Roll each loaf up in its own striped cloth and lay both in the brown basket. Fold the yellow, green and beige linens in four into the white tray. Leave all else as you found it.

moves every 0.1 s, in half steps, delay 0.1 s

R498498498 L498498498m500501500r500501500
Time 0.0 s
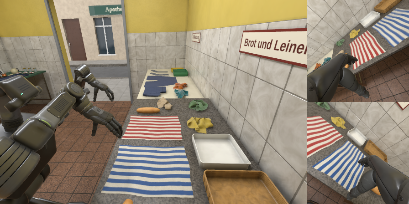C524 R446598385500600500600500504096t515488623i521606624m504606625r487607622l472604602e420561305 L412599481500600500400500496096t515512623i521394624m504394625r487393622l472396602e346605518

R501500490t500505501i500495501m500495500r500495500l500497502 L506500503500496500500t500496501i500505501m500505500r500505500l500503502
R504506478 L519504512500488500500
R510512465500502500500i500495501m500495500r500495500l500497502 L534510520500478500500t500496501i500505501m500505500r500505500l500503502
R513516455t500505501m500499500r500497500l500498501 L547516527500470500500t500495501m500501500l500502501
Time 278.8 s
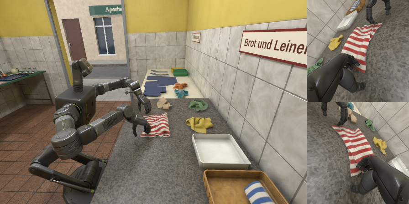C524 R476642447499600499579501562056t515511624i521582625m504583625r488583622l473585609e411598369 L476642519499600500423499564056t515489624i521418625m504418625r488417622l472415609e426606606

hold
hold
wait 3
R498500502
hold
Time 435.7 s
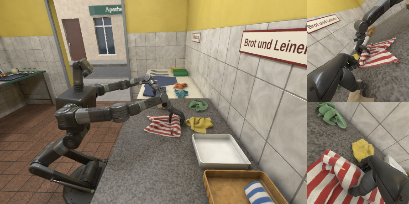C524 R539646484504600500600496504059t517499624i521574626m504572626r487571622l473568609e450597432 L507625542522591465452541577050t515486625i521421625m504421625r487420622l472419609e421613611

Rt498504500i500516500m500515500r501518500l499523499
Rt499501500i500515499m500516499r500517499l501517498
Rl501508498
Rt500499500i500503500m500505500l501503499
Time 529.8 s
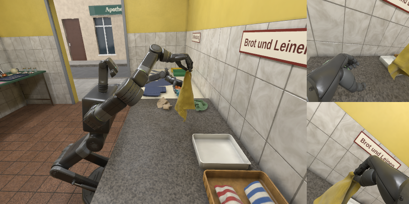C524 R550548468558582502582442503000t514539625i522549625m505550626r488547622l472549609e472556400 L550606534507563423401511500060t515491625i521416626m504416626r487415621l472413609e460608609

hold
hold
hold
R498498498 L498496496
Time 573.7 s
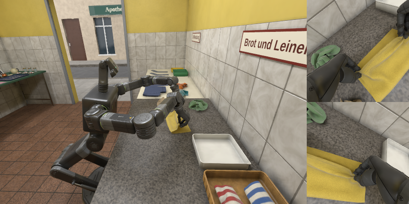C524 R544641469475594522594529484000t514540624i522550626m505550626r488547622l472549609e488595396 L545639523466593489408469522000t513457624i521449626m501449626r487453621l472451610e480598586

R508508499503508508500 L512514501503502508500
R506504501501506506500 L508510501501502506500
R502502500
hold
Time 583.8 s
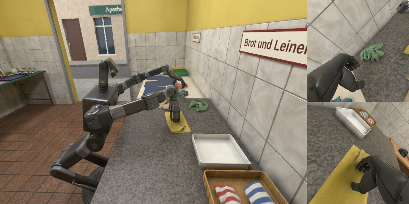C524 R539646493500600500508500400046t515516624i521577625m504577625r487577622l472580609e492591455 L556615583516599495406517530046t515484624i521423625m504423625r488422622l472421609e455598612

hold
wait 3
R496498496
hold
hold
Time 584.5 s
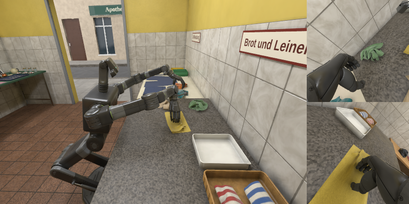C524 R539646493500600500508500400046t515516624i521577625m504577625r487577622l472580609e492591455 L556616583516599495406517530046t515484624i521423625m504423625r488422622l472421609e455598612

R498498498
hold
R498500498
R498502498
R498504498
R496504498
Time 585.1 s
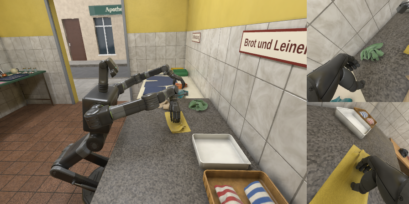C524 R539647493500600500508500400046t515516624i521577625m504577625r487577622l472580609e492592455 L556616583516599495406517530046t515484624i521423625m504423625r488422622l472421609e455598612

R496504498
R498504498
R498504498
hold
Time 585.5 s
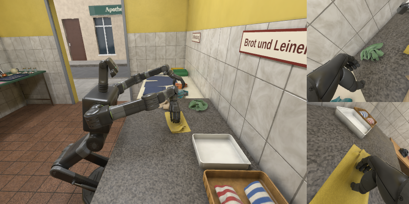C524 R539647493500600500507500400046t515516624i521577625m504577625r487577622l472580609e492592455 L556616583516598495406517530046t515484624i521423625m504423625r488422622l472421609e455598612

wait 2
Rt500505500i500495500m500496500r500494500l500494500
hold
Rt500505500i500495500m500496500r500494500l500494500
Rt500505500i500495500m500496500r500494500l500495500
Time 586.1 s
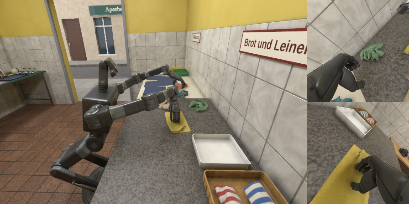C524 R539647493500600500508500400039t515518624i521573625m504573625r487572622l472574609e492592455 L556616583516599495406517530046t515484624i521423625m504423625r488422622l472421609e455598612

Ri500495500m500496500r500494500l500494500
Rt500505500i500495500m500496500r500494500l500495500
R496502498500500500500t500505500i500495500m500496500r500494500l500495500
Rt500505500i500495500m500496500r500494500l500495500
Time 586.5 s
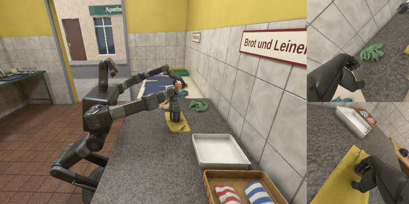C524 R539647493500600500508500400031t515522625i521568625m504569625r487564622l472568609e492592455 L556616583516599495406517530046t515484624i521423625m504423625r488422622l472421609e455598612

Rt500505500i500495500m500496500r500494500l500495500
R498504498t500506500i500495500m500496501r500494500l501495500
Rt500506500i500495500m500496501r500494500l501495500
R498504498500500500500t500506500i500494500m500495500r500494500l500495500
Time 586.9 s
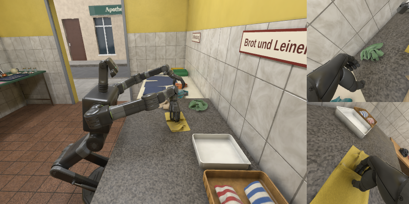C524 R539647493500600500507500400021t514527625i521562626m504563626r487557622l473561609e492592455 L556615583516598495406517530046t515484624i521423625m504423625r488422622l472421609e455598612

Rt501507500i500494500m500494500r500494499l500495500
Rt501507500i500494500m500495500r500494499l500495500
R496504498t501507500i500494500m500495500r501494500l500495500
Rt500508500i500493500m500495500l500495500
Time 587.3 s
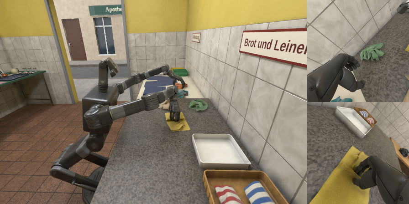C524 R539647493500600500507500400010t515531625i521556626m504557626r487550622l472555609e492592454 L556615583516598495406517530046t515484624i521423625m504423625r488422622l472421609e455598612

R498504498t500509499i500492499m500494500l500495500
R498504498t500504499i500491498m500494500l500496500
Rm500494500
Rt500507498i500496499m500498499
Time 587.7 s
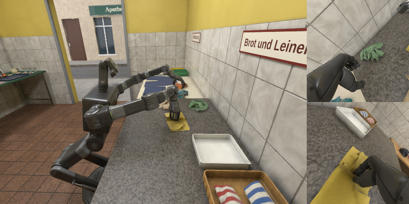C524 R539647493500600500507500400003t515533626i522551626m504551626r488547622l472550609e492592454 L556616583516599495406517530046t515484624i521423625m504423625r488422622l472421609e455598612

R496502498t502521494i499491497m500497498
Rt504533487i498485493m501494496
Rt505541480i497480490m501491494
R498504498i498479490m501490494
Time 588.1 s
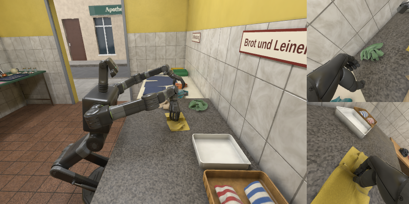C524 R539647493500600500507500400001t514536625i518551626m504552626r488547622l472549609e492592454 L556616583516599495406517530046t515484624i521423625m504423625r488422622l472421609e455598612

hold
hold
hold
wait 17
R498494498
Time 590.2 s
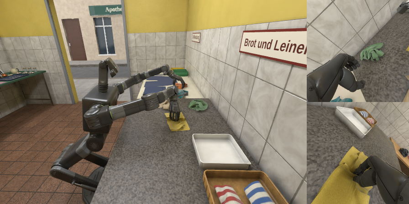C524 R539647493500600500507500400001t515536625i522551626m505553626r488547622l472549609e492592454 L556615583516598495406517530046t515484624i521423625m504423625r488422622l472421609e455598612

R498486498
R498476498
R496468500e491478507
R496462500e489472509
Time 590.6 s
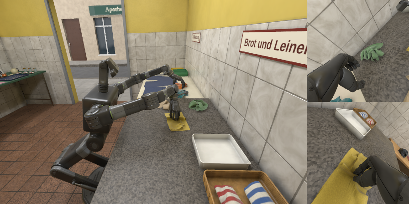C524 R539643493500600500507500400001t515536625i522551626m505553626r488547622l472549609e492589455 L556615583516599495406517530046t515484624i521423625m504423625r488422622l472421609e455598612

R496460498e491474509
R498462496e489474509
R498466496e489474511
R498470498
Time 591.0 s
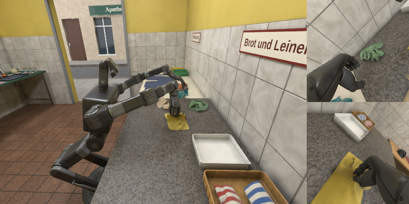C524 R539635493500600500507500400001t515536625i522551626m505553626r488547622l472549609e490583456 L556615583516598495406517530046t515484624i521423625m504423625r488422622l472421609e455598612

R496480498
R496488498
hold
R498498498
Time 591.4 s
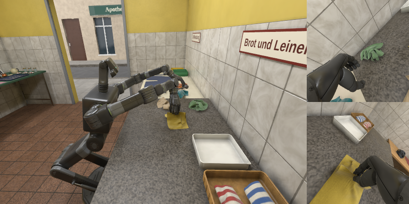C524 R539633493500600500507500400001t515536625i522551626m505553626r488547622l472549609e489581456 L556616583516599495406517530046t515484624i521423625m504423625r488422622l472421609e455598612

hold
R498496498
R498484498e493492507
R496468498e489478513
R496452498e480468518
R496440496e478464520
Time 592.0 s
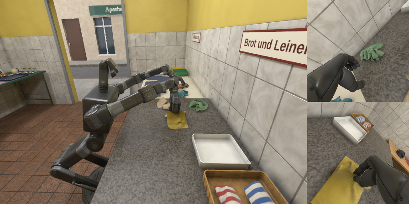C524 R539629493500600500507500400001t515536625i522551626m505553626r488547622l472549609e487577458 L556616583516599495406517530046t515484624i521423625m504423625r488422622l472421609e455598612

R495438491500492500500e481462506
R495444489500484500500e487468489
R496452481500480500500e495474473
R496460477500480500500e500482464
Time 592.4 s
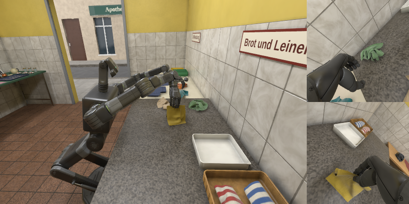C524 R539616492500600500515500401001t515536625i522551626m505553626r488547622l472549609e484569455 L556615583516598495406517530046t515484624i521423625m504423625r488422622l472421609e455598612

R496466477500478500500e502484462
R494476477498478498500e505490458
R493482475496480498500e505494458
R493484473496480498500
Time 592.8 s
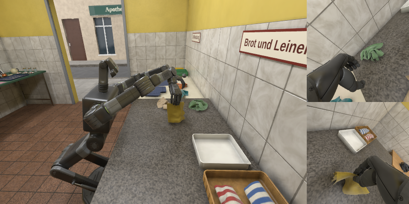C524 R538610487501600499530499405001t515536625i522551626m505553626r488547622l472549609e485566446 L556615583516599495406517530046t515484624i521423625m504423625r488422622l472421609e455598612

R493486471496478498500e492476463
R493486469496478498500e484466464
R494488465494480497500e482466466
R492488465494480497500e484472464
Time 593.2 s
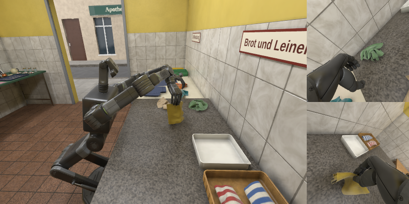C524 R538608481503600496545495411000t516536625i522551626m505553626r488547622l472549609e482559437 L556615583516598495406517530046t515484624i521423625m504423625r488422622l472421609e455598612

R492490463496478498500
R494492461496478498500
R494492461496480498500
R492492461496480498500
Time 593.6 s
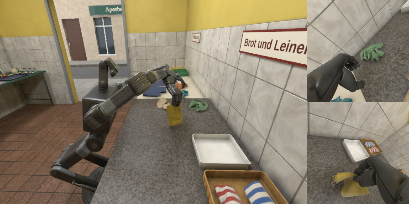C524 R537606474506600493558491419000t516537625i522551626m505553626r488547622l472549609e480556426 L556616583516599495406517530046t515484624i521423625m504423625r488422622l472421609e455598612

R492494461496480498500
R492494459496478498500
R495496457496478498500
R495498457496480498500
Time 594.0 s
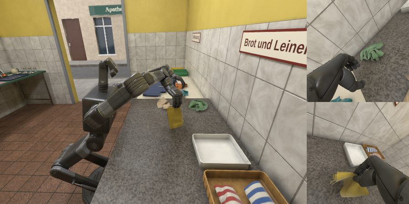C524 R536605465509599492570488430000t516537625i522551626m505553626r488547622l472549609e477554415 L556615583516598495406517530046t515484624i521423625m504423625r488422622l472421609e455598612

R495498455496480496500
R495498453498478496500
R495498451498478496500
R495498451498478496500
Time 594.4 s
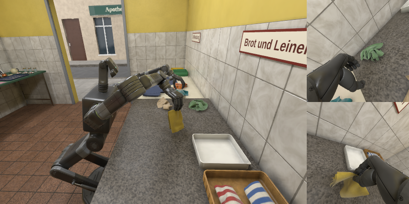C524 R535605456513599491580484442000t516537625i522552626m505553626r488547622l472549609e473556402 L556616583516598495406517530046t515484624i521423625m504423625r488422622l472421609e455598612

R496498449498478496500
R494498447498480498500
R494500445498480498500
R496500443498478496500
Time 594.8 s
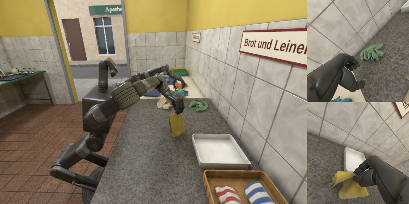C524 R535605446517598492587481455000t516537625i522552626m505553626r488547622l472549609e467559388 L556615583516599495406517530046t515484624i521423625m504423625r488422622l472421609e455598612

R496502441498478496500
R496500441500480496500
R496500441500480496500
R497502439498478496500
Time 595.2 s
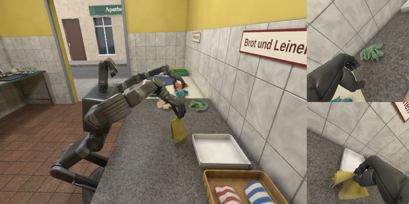C524 R535606433521598495593479469000t517537625i522552626m505553626r488547622l472549609e459567374 L556615583516599495406517530046t515484624i521423625m504423625r488422622l472421609e455598612

R497504437498478498500
R497502437498480498500
R498502441498482496500
R498504449498482496500
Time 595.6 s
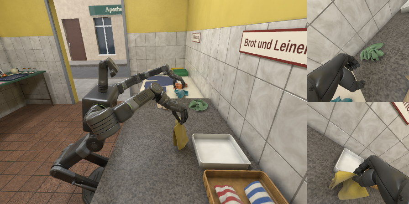C524 R535607420523597497596476484000t517537625i522552626m505552626r488547622l472549609e449577363 L556615583516599495406517530046t515484624i521423625m504423625r488422622l472421609e455598612

R496504459498486498500
R497500472500492498500
R498498484500496498500
hold
